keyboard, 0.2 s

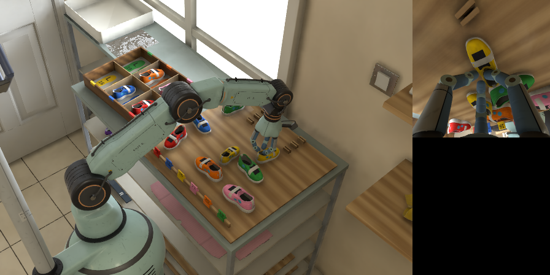R 218 1277 1199, -13 99 -7, -42 -11 -90, 13, tips 0 -14 147, 13 7 147, -12 7 147. Base. Camera 2144, 1 71 70, 100 -1 0

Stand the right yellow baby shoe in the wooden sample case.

> x11 thumb 0 5 0 index -5 -3 0 middle 5 -3 0
